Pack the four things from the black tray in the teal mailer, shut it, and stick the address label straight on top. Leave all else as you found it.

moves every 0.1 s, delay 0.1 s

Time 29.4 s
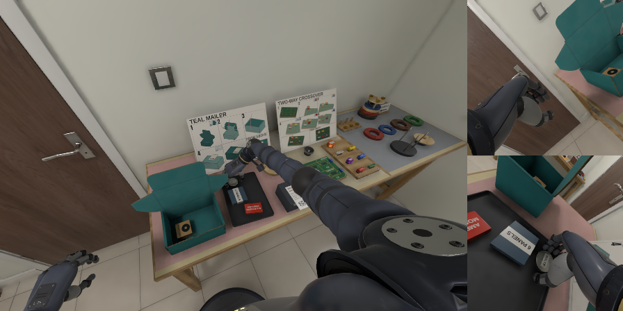C546 R501679374500600500407500462059t515510624i521583625m504584625r488585621l473583611e555604321 L403640274493591542514542410024t515473624i521434626m504434625r488433622l472431609e371557181

hold
Rt500504500i500496500m500496500r500496500
Rt500505500i500495500m500495500r500495500l499502498
Rt500505500i500495500r500495500
Rt500504500i500495500m500495500r499495500
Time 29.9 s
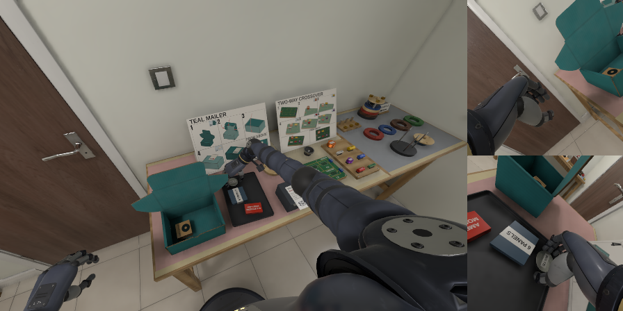C546 R501679374500600500407500462050t515514624i521579625m504580625r488581621l473584610e555604321 L403640274493591542514542410024t515473624i521434626m504434625r488433622l472431609e371557181

Rt500504500i500495500m500495500r499495500l500497499
Rt500504500i500495500m500495500r500495500l500494500
Rt500499500i500495500m500495500r500495500l500494500
Rt500503500i500499500m500499500r500495500l500491500
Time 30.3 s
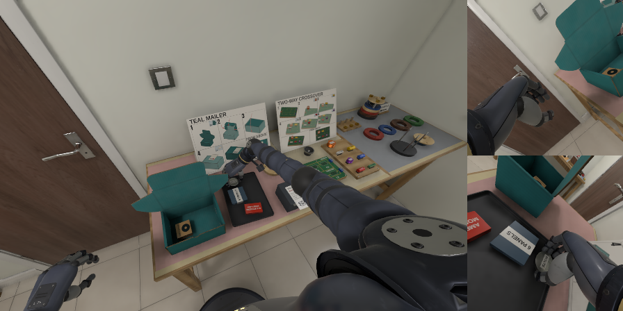C546 R501679374500600500407500462045t515515625i521574625m504576626r487575621l472580609e555604321 L403640274493591542514542410024t515473624i521434626m504434625r488433622l472431609e371557181

Rt500511498i500497499m500498499r500496500
Rt501519497i500495499m500498499
R500497500t501518497i500493499m500496499
R500481500t501517497i500490499m500493499r500498500l500498500
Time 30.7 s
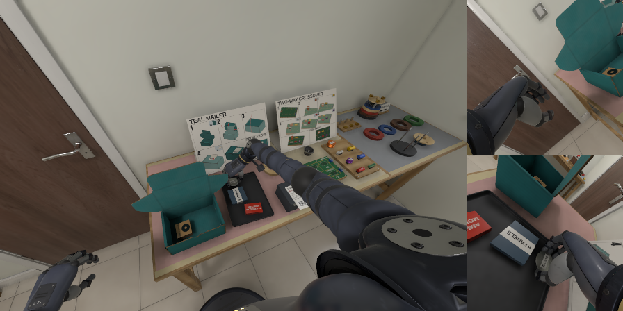C546 R501678374500600500407500462042t515519624i521575625m504577626r487571621l473573609e555604321 L403640274493591542514542410024t515473624i521434626m504434625r488433622l472431609e371557181

R500463500i500489498m500492498
R503453496500504500500m500491498r500498500l500498500
R505454491500511500500m500492498
R510466483500521500500e552499484
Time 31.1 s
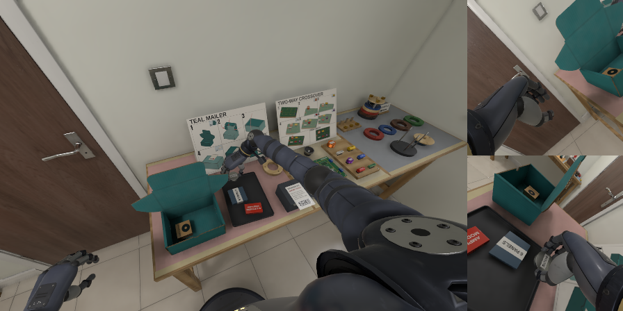C546 R502661372501600500405501469042t515518624i521574625m504576626r487569621l472571609e569602320 L403640274493591542514542410024t515473624i521434626m504434625r488433622l472431609e371557181

R514479476500530500500
R516489472499534501500
R515493472499534501500
R515495472500534501500
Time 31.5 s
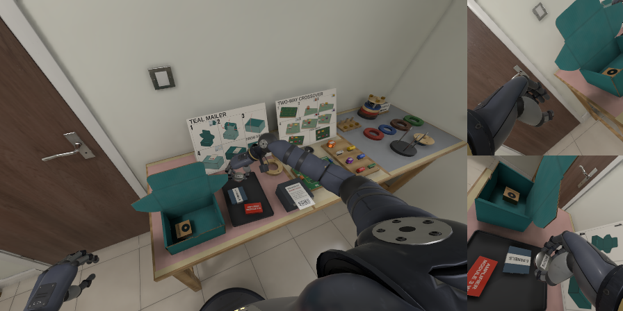C546 R508655362501600500401501516042t515518624i521574625m504576626r487569621l472571609e591602309 L403640274493591542514542410024t515473624i521434626m504434625r488433622l472431609e371557181

R514496472500534501500
R514495471499534501500
R514495471499534500500
R513496472500535500500e510514469
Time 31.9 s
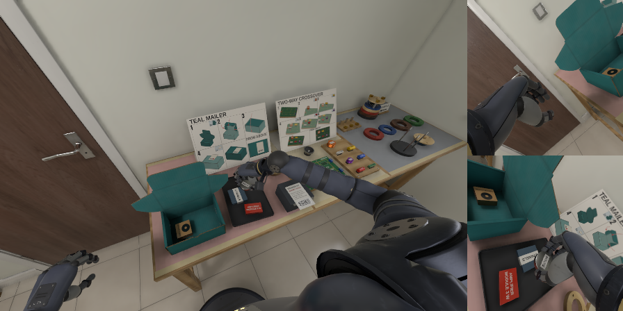C546 R514653350500600500421500561042t515518624i521574625m504576626r487569621l472571609e604601297 L403640274493591542514542410024t515473624i521434626m504434625r488433622l472431609e371557181

R508496472500534500500
R492497469500532500500
R474497468500527499500
R457498472499517499500
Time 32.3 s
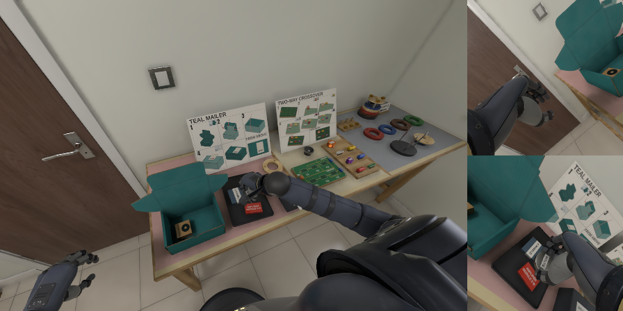C546 R512651337500600501456499590042t515518624i521574625m504576626r487569621l472571609e597614285 L403639274493591542514542410024t515473624i521434626m504434625r488433622l472431609e370557181

R446499478499507499500
R442501482
R443501482
R443500482e444514503
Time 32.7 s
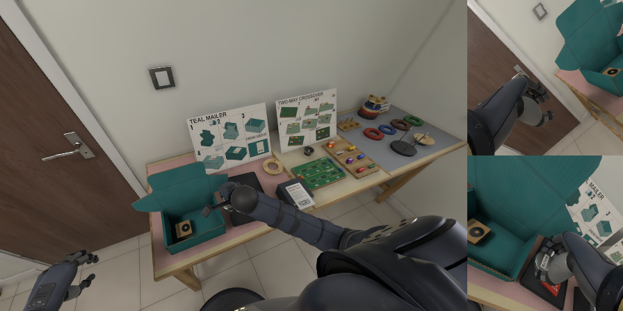C546 R489651328500600500462500593042t515518624i521574625m504576626r487569621l472571609e573627285 L403639274493591542514542410024t515473624i521434626m504434625r488433622l472431609e371557181

R443500482e445510502
R443500482e445507500
R444500482e446504498
R444499482e447500496
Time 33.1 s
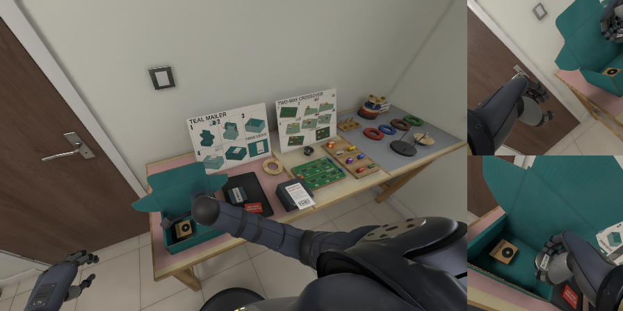C546 R464651320501600500462501593042t515518624i521574625m504576626r487569621l472571609e549630285 L403640274493591542514542410024t515473624i521434626m504434625r488433622l472431609e371557181

R448500483e451497495
R467499489
hold
R500500500
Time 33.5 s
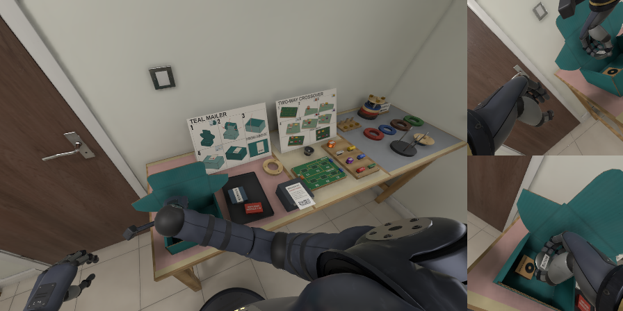C546 R450651316501600500462500593042t515518624i521574625m504576625r487569621l472571609e535629284 L403640274493591542514542410024t515473624i521434626m504434625r488433622l472431609e371557181

hold
R501503500
R500514500
R500526500
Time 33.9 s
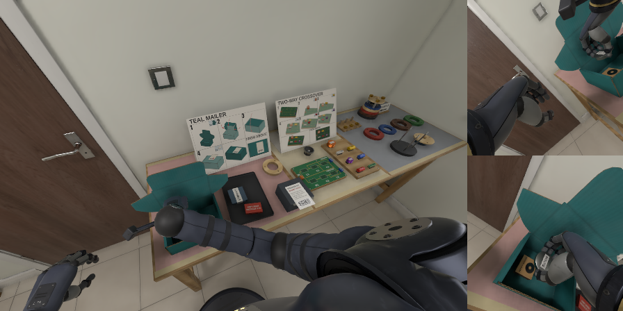C546 R450653316501600500462500593042t515518624i521574625m504576625r487569621l472571609e536629283 L403639274493591542514542410024t515473624i521434626m504434625r488433622l472431609e371557181

R501533500
R501533500
R501527500
R500520500
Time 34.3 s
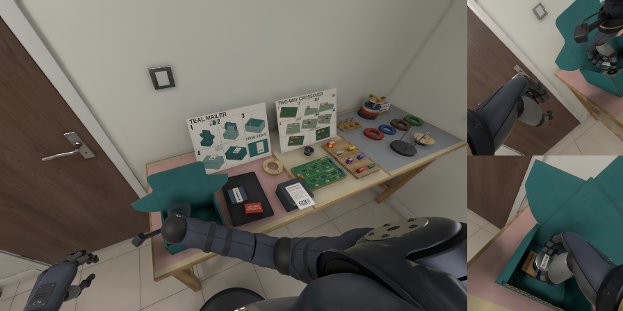C546 R450665315501600500462501592042t515518624i521574625m504576626r487569621l472571609e538631281 L403639274493591542514542410024t515473624i521434626m504434625r488433622l472431609e371557181

R500516500
R500512500e503500501
R501506500
R501502500
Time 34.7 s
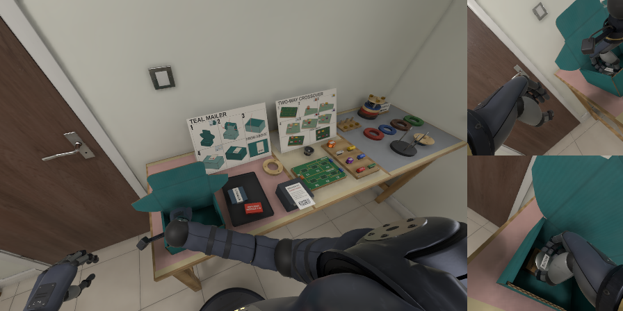C546 R450672316501600500462500592042t515518624i521574625m504576626r487569621l472571609e539631280 L403639274493591542514542410024t515473624i521434626m504434625r488433622l472431609e371557181

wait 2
Rt500513498i499492499m501494499
Rt500504500i500497500m500498500
Rt500499500i500501500m500501500r500501500l500501500
Rt500498500i500502500m500502500r500503500l500503500
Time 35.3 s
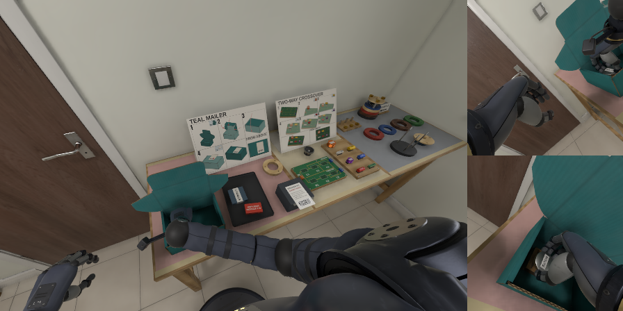C546 R450672316501600500462500593044t515517625i521574626m504576626r487569621l472571609e539631280 L403639274493591542514542410024t515473624i521434626m504434625r488433622l472431609e371557181

Rt500497500i500504500m500504500r500504500l500504500
Rt500496500i500504500m500504500r500505500l500505500
Rt500489500i500512500m500511500r500517500l500517500
Rt500490500i500511500r500517500l501514500
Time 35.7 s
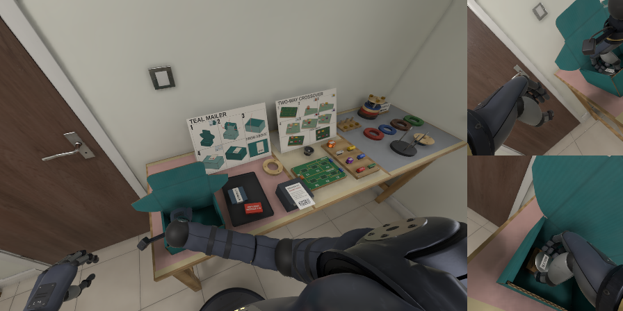C546 R450672316500600500462500592055t515512625i521581626m504582626r487576622l472579610e539631280 L403639274493591542514542410024t515473624i521434626m504434625r488433622l472431609e371557181

hold
hold
R500497500l500501500
R500480500
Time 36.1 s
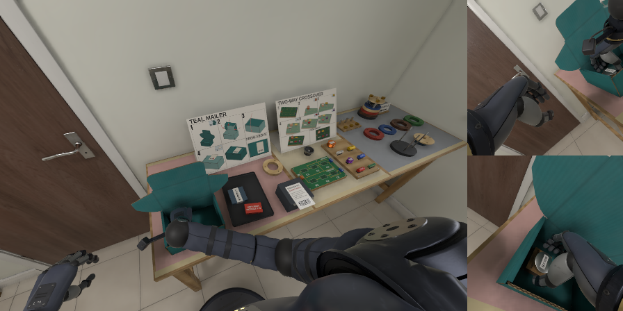C546 R450671316501600500462500592069t515505625i521589626m504589626r487589621l473589609e539631280 L403639274493591542514542410024t515473624i521434626m504434625r488433622l472431609e371557181

R500461500
R501451501l499502500
R507452503e495495511
R525467508e515498512
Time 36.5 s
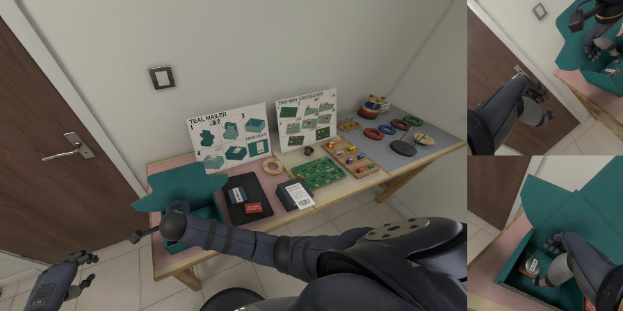C546 R451653316500600500462500593069t515504625i521589626m504589626r487589621l472590609e537630283 L403640274493591542514542410024t515473624i521434626m504434625r488433622l472431609e371557181

R545484514e537501509
R558495518e551501506
R561500519e557498503
R560502519e559494501
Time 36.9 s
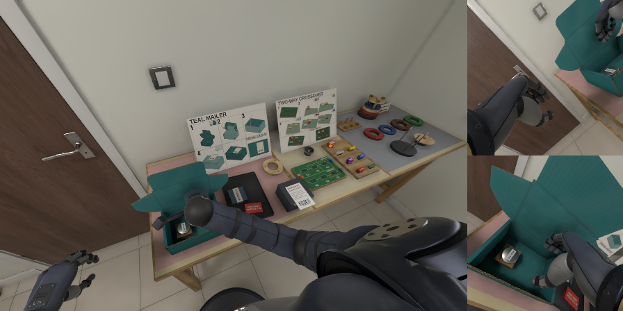C546 R473649323500600500462500592069t515504625i521589626m504589626r487589621l472590609e556630286 L403640274493591542514542410024t515473624i521434626m504434625r488433622l472431609e371557181

R559502519e559490500
R559502519e560485498
R558502520e558480497
R552503527500501500500e549477500
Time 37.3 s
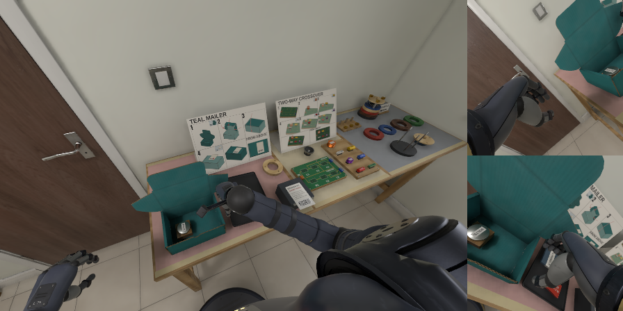C546 R498650331500600500462500592069t515504625i521589626m504589626r487589621l472590609e582623285 L403640274493591542514542410024t515473624i521434626m504434625r488433622l472431609e371557181

R541506537500502500500e534480506
R516509548500504500500e504491515
R494513552500505500500e479502521
R486522539500504500500
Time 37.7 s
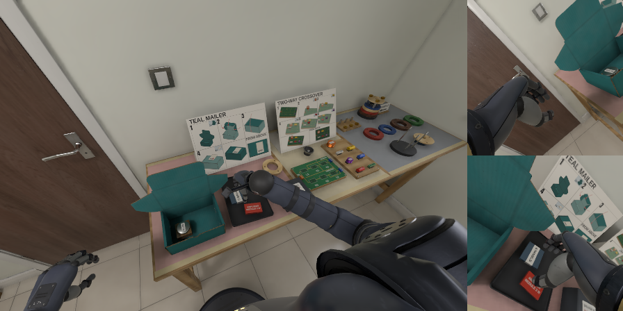C546 R506654350500600499466500594069t515504625i521589626m504589626r487589621l472590609e586619291 L403640274493591542514542410024t515473624i521434626m504434625r488433622l472431609e370557181

R490530522
R496521508501501499500
hold
R500501499
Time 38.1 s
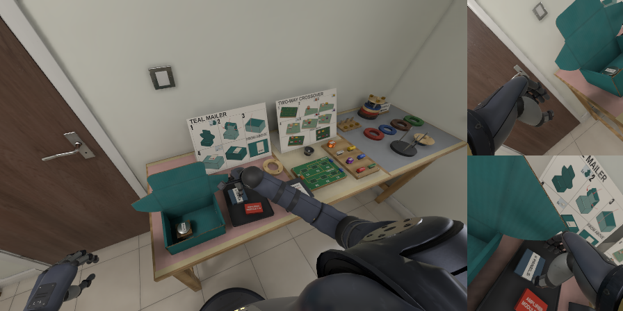C546 R504661356501600499468501595069t515504625i521589626m504589626r487589621l472590609e582621291 L403640274493591542514542410024t515473624i521434626m504434625r488433622l472431609e371557181

hold
hold
hold
hold
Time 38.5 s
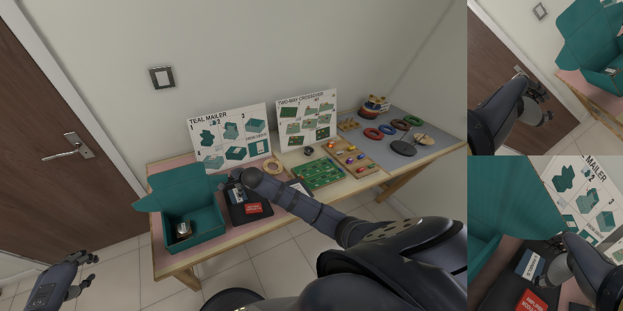C546 R504662356501600500468500595069t515504625i521589626m504589626r487589621l472590609e582621291 L403640274493591542514542410024t515473624i521434626m504434625r488433622l472431609e371557181

R499500499
hold
hold
hold
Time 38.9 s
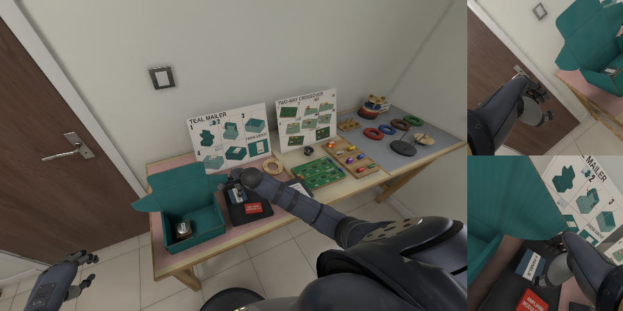C546 R504662356501600500468500595069t515504625i521589626m504589626r487589621l472590609e581621291 L403640274493591542514542410024t515473624i521434626m504434625r488433622l472431609e371557181

R501508501t500492500i500508500m500508500r500508500l500508497
R501516501
R501519500
R501518500
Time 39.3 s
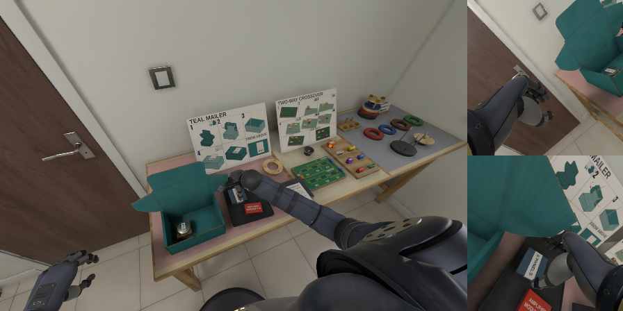C546 R504667356501600500468501595085t515497625i521596626m504596626r487597622l472597606e581622290 L403639274493591542514542410024t515473624i521434626m504434625r488433622l472431609e371557181

R500517500
R500516500
R500514500
R500514500
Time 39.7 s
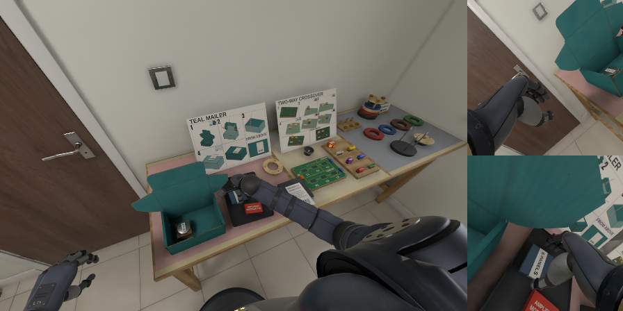C546 R504674356501600500468501595085t515496625i521596626m504597626r487597621l472597606e580623288 L403640274493591542514542410024t515473624i521434626m504434625r488433622l472431609e371557181

R500515500
R500513500
R501508500
hold
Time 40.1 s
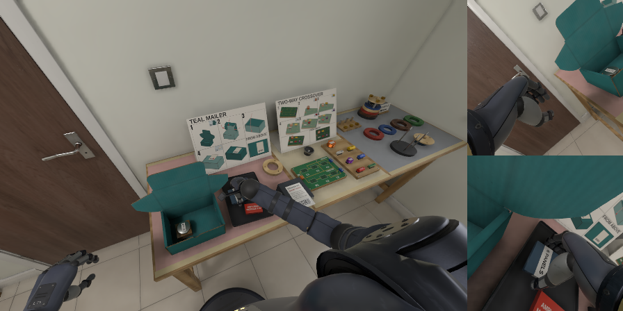C546 R504679356501600500468500595085t515496625i521596626m504597626r487597621l472597606e579624287 L403640274493591542514542410024t515473624i521434626m504434625r488433622l472431609e371557181

hold
R500500500t500504500i500496500m500495500r500495500l500496502
hold
R500499500t500504500i500496500r500495500l500496502
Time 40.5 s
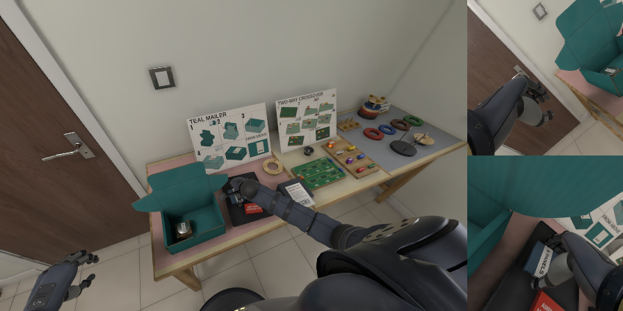C546 R504679356501600500468500595079t515499625i521593626m504594625r487593621l472595607e579624287 L403640274493591542514542410024t515473624i521434626m504434625r488433622l472431609e371557181

R501499500t500504500i500496500m500495500r500495500l500496502
Rt500504500i500496500m500495500r500495500l500495501
Rt500504500i500496500m500495500r500495500l500495501
Rt500499500i500496500m500499500r500499500l500494500
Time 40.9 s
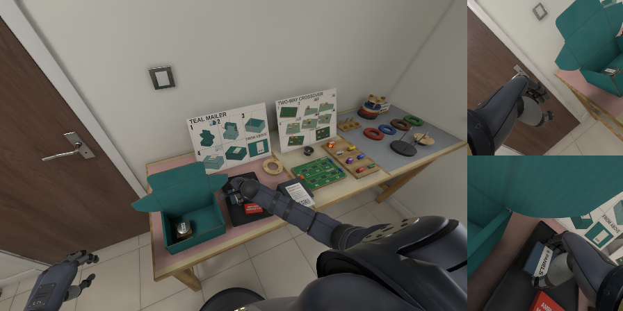C546 R504679356501600500468500595073t515502624i521590626m504589626r487589621l472588609e579624287 L403640274493591542514542410024t515473624i521434626m504434625r488433622l472431609e371557181

Rt500506500i500498500m500499500r500499500l500499500
Rt500514500i500496500m500498499r500499500
R500497500t500520500i500493500m500496499r500498500
R500481500t500518500m500495499r500497500
R500463500t500518500i499490500m500493500l500498500e508492509
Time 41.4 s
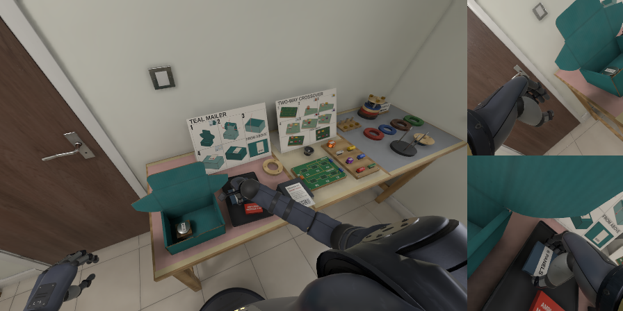C546 R505678356501600500468501595071t516504625i521589625m504589625r487589621l472587609e579624288 L403640274493591542514542410024t515473624i521434626m504434625r488433622l472431609e371557181

R501454496e511490510
R504455488500499500500
R510461473500497500500t499518499i500490500
R512469459499496500500
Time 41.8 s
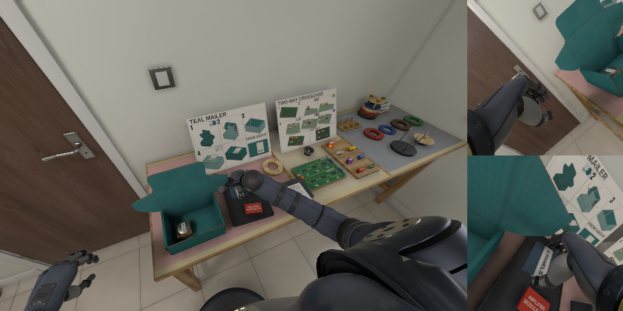C546 R506659353500600501468500595070t516504625i521589625m504589625r487589621l472585609e586620289 L403640274493591542514542410024t515473624i521434626m504434625r488433622l472431609e371557181

R500479453499496500500
R482487454500496500500
R462495465
R449499477
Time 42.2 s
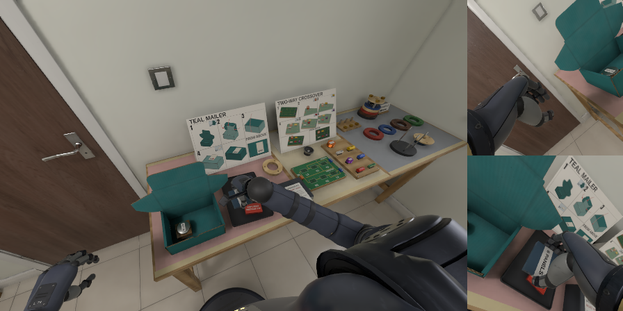C546 R503651334500600501462499593070t515504624i521589625m504589625r487589621l472585609e583623284 L403640274493591542514542410024t515473624i521434626m504434625r488433622l472431609e370557181

R443500484e445518506
R443500485e444514506
R444500484e444510503
R448499484
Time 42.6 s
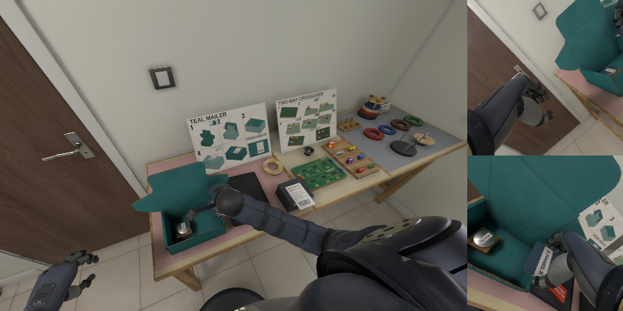C546 R479651326501600500462500593070t515504624i521589625m504589625r487589621l472585609e560629285 L403640274493591542514542410024t515473624i521434626m504434625r488433622l472431609e371557181

R467499490
hold
R500500500
hold
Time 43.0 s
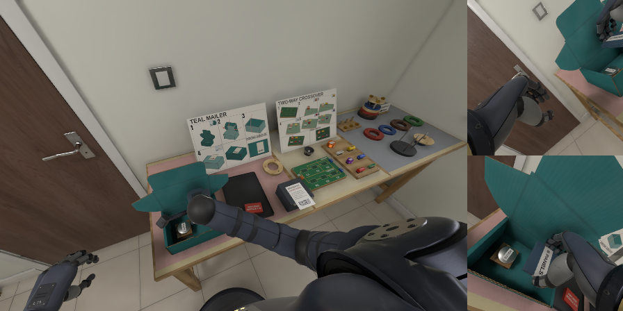C546 R468651323501600500462500593070t515504624i521589625m504589625r487589621l472585609e552630285 L403640274493591542514542410024t515473624i521434626m504434625r488433622l472431609e371557181

hold
hold
R500513500
R500526500
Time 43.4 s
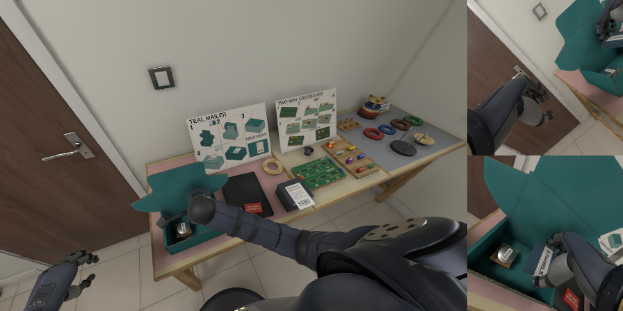C546 R468651323500600500462500593070t515504624i521589625m504589625r487589621l472585609e553630285 L403640274493591542514542410024t515473624i521434626m504434625r488433622l472431609e371557181

R501534500
R501534501
R501534500
R500532500e505501496
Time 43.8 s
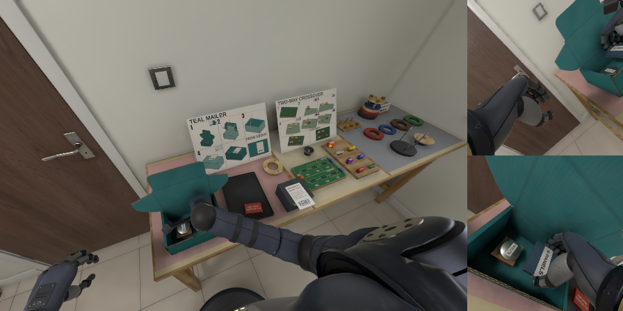C546 R468666323501600500462500593070t515504624i521589625m504589625r487589621l472585609e555631281 L403640274493591542514542410024t515473624i521434626m504434625r488433622l472431609e371557181

R500527499
R500520500
R501515500
R501511500
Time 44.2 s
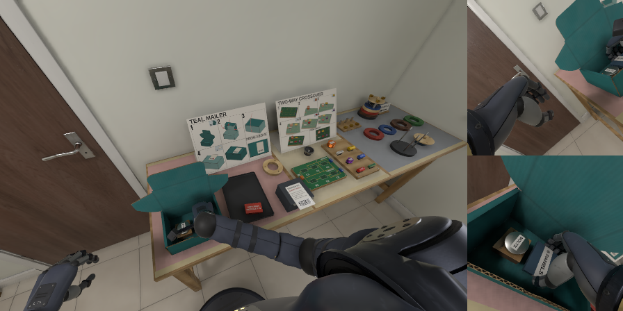C546 R468677323501600500462500593070t515504624i521589625m504589625r487589621l472585609e556632280 L403640274493591542514542410024t515473624i521434626m504434625r488433622l472431609e371557181

R500506500
hold
hold
hold
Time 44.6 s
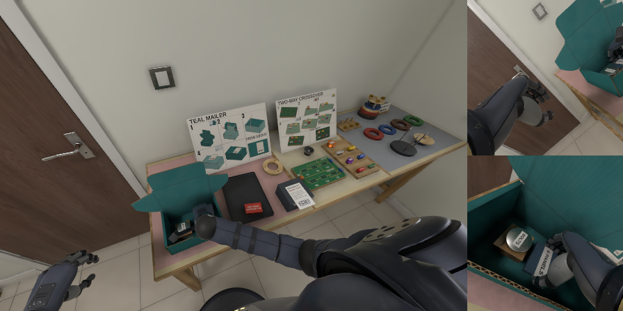C546 R468679323501600500462500593070t515504624i521589625m504589625r487589621l472585609e556632279 L403640274493591542514542410024t515473624i521434626m504434625r488433622l472431609e371557181

Rt498518499r501497500
hold
R501499500
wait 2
Rt500519499r500497500
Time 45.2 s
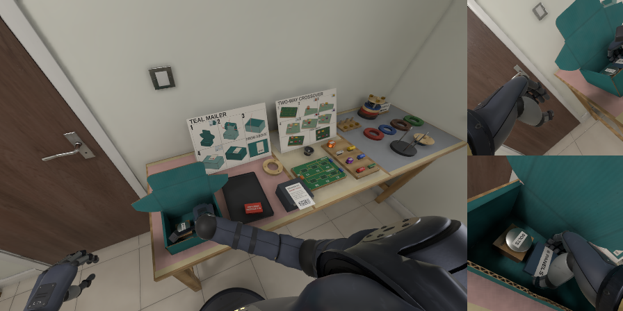C546 R468679323500600500462500593071t514503624i521589625m504589625r487589621l472585609e556632279 L403640274493591542514542410024t515473624i521434626m504434625r488433622l472431609e371557181

hold
Rt500514500i500493500m500495499r500498500
Rt500505500i500498500m500498500r500499500
Rt500499500i500501500m500501500r500501500l500501500
Rt500498500i500502500m500502500r500502500l500503500
Rt500497500i500503500m500504500r500504500l500504500
Rt500496500i500504500m500505500r500505500l501502500
Ri500505500m500505500r500506500l500509497
Rr500504500
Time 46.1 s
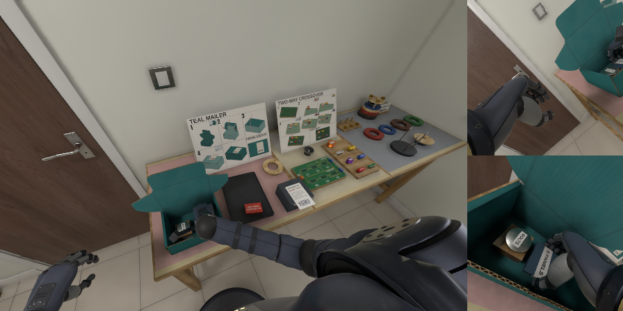C546 R468679323500600500462500593080t514498624i521593625m504594625r487594621l473589609e556632280 L403640274493591542514542410024t515473624i521434626m504434625r488433622l472431609e371557181

Rt501500500
hold
R500497500
R500481500
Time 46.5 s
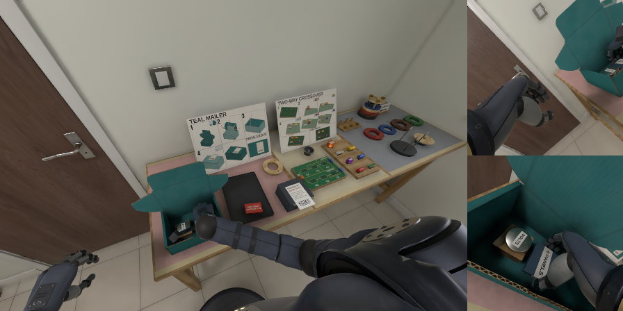C546 R468679323500600500462500593083t515498624i521595625m504596625r487596622l472597606e556632280 L403640274493591542514542410024t515473624i521434626m504434625r488433622l472431609e371557181

R500462500
R500453500e496497510
R501453500e495496513
R507455502
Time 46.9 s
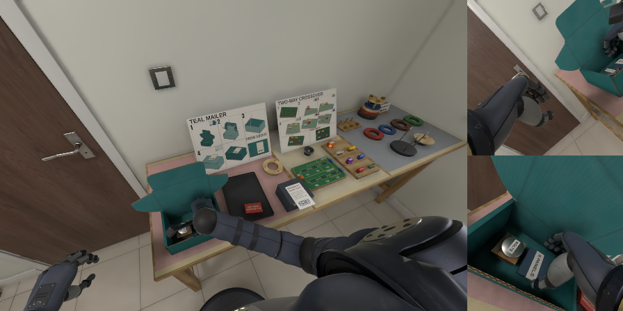C546 R468663323500600501462500593083t515498624i521596625m504596625r487597622l472597606e555631283 L403640274493591542514542410024t515473624i521434626m504434625r488433622l472431609e371557181

R517459505
R535476510
R550493514
R558501516
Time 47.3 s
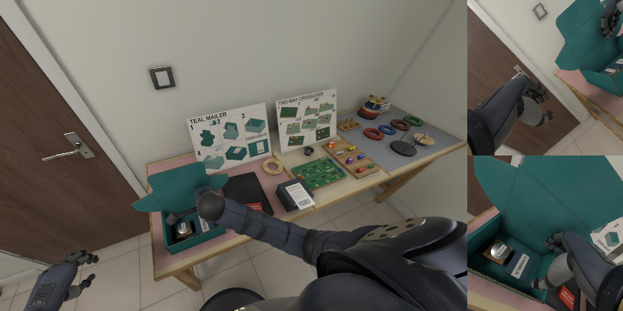C546 R479649326500600500462500593083t515498624i521596625m504596625r487597622l472597606e566629285 L403640274494591542514542410024t515473624i521434626m504434625r488433622l472431609e371557181

R560502516e559483498
R559503516e560477497
R557504516500502500500e556475494
R554508517500511500500e542481488
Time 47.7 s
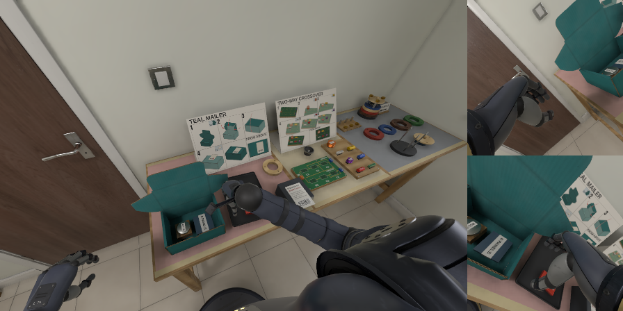C546 R504650333500600500462500593083t515498624i521596625m504596625r487597622l472597606e590620284 L403640274493591542514542410024t515473624i521434626m504434625r488433622l472431609e371557181

R548514517500520500500e525490483
R533525512500518500500
R517532507500512499500
R506523502
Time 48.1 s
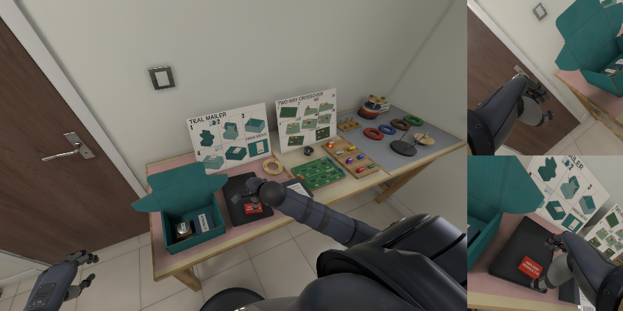C546 R521658339500600500484500599083t515498624i521596625m504596625r487597622l472597606e597618277 L403640274493591542514542410024t515473624i521434626m504434625r488433622l472431609e371557181

R501509500
hold
hold
R501505500t500506500i500495500m500496500r500496500l500499501
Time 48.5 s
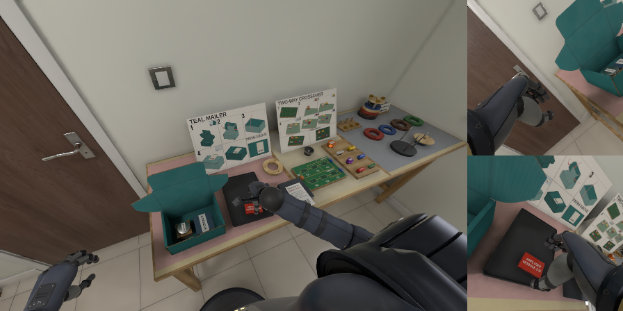C546 R522662339501600500487500599083t515498624i521596625m504596625r487597622l472597606e596619276 L403640274493591542514542410024t515473624i521434626m504434625r488433622l472431609e371557181

R500510501t500514500i500488500m500488500r500488500l500492503
R500512501500501500500i500488500m500488500r500488500l500491503
R500512501t500506500i500495500m500494500r500495500l500491502
R501513500r500496500l500497500
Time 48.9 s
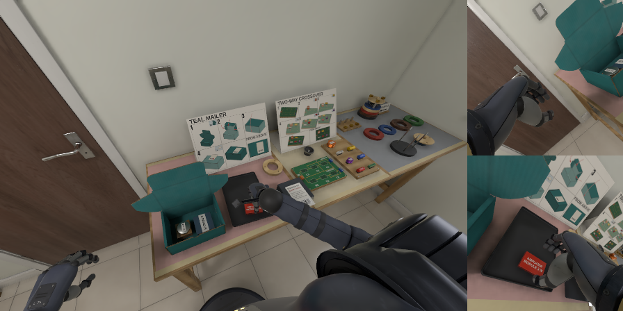C546 R522666340501600500487500599059t515510624i521584625m504585625r487585622l473587610e596619275 L403640274493591542514542410024t515473624i521434626m504434625r488433622l472431609e371557181

R501513500t500505500i500497500m500499500l500499499
R500515500t500502500i500497500m500497500l499505498
R500518500t500505500i500497500m500498500l499502498
R500519500t500499500m500498500l499502499
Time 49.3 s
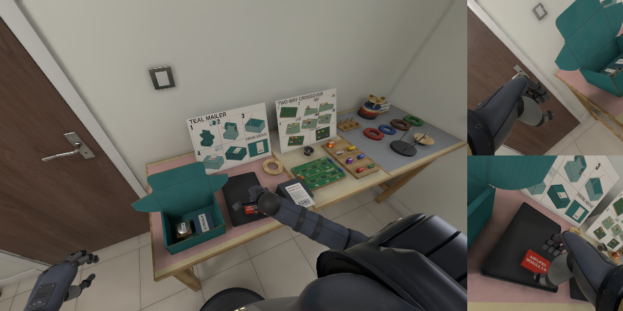C546 R522673340501600500487500599055t515513624i521582625m504583625r487583622l473583611e594621273 L403640274493591542514542410024t515473624i521434626m504434625r488433622l472431609e371557181

R500517500
R500511500l500501499
hold
hold
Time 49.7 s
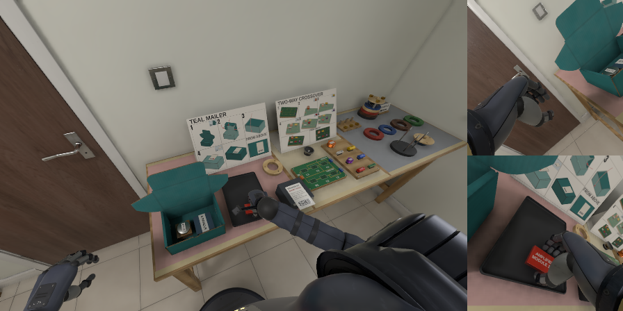C546 R522679340501600500487500599055t515512624i521582625m504582625r487583622l473584610e593622272 L403640274493591542514542410024t515473624i521434626m504434625r488433622l472431609e371557181

hold
Rt500505500i500495500m500495500r500495500l500495500
hold
Rt500505500i500495500m500495500r500495500l500495500
Rt500504500i500495500m500495500r500495500l500495500
